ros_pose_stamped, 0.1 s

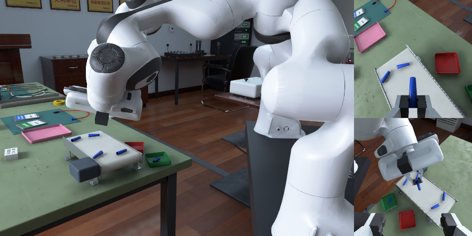R 614 84 298, -14 79 -60, 99 11 -9, 70. L 603 207 162, 38 -66 -65, -93 -31 -22, 10. Camera 246 930 402, 18 -94 -30, -98 -20 2
right_pose: {position: {x: 0.6142, y: 0.0840, z: 0.2981}, orientation: {x: -0.611, y: -0.652, z: -0.270, w: 0.358}}
right_gripper: {position: 0.0703}
left_pose: {position: {x: 0.6029, y: 0.2072, z: 0.1623}, orientation: {x: 0.711, y: -0.566, z: 0.388, w: 0.156}}
left_gripper: {position: 0.0099}

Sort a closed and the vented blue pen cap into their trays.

right_pose: {position: {x: 0.6135, y: 0.0522, z: 0.3351}, orientation: {x: -0.593, y: -0.675, z: -0.274, w: 0.343}}
left_pose: {position: {x: 0.5971, y: 0.1934, z: 0.1499}, orientation: {x: 0.753, y: -0.507, z: 0.396, w: 0.138}}
left_gripper: {position: 0.0000}
